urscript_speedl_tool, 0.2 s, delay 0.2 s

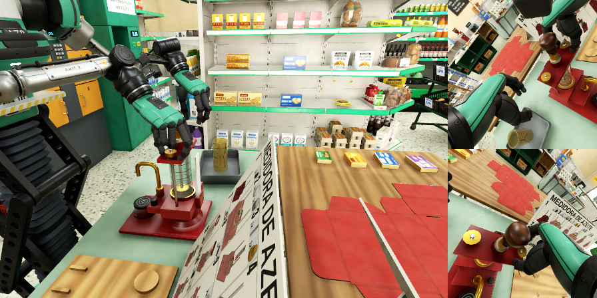R -125 247 534, 0 100 0, 92 0 -40, 41, tips 15 19 124, 24 75 125, 6 75 125, -10 40 66, -22 39 60. L -94 223 723, 1 100 0, -79 1 61, 44, tips 15 -17 124, 24 -76 126, 6 -76 125, -10 -40 66, -21 -39 60. Camera 1255, -1 41 91, 100 1 0

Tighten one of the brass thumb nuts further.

speedl(in_tool([0.001, 0.002, -0.004, 0.02, -0.03, -1.08]), a=5) # right
rq_move(145) # right
set_thumb([0.000, 0.000, 0.000]) # right
set_index([0.000, 0.000, 0.000]) # right
set_middle([0.000, 0.000, 0.000]) # right
set_ring([0.000, 0.000, 0.000]) # right
set_little([0.000, 0.000, 0.000]) # right
speedl(in_tool([0.000, 0.000, 0.000, 0.00, 0.00, 0.00]), a=5) # left
rq_move(140) # left
set_thumb([0.000, 0.000, 0.000]) # left
set_index([0.000, 0.000, 0.000]) # left
set_middle([0.000, 0.000, 0.000]) # left
set_ring([0.000, 0.000, 0.000]) # left
set_little([0.000, 0.000, 0.000]) # left
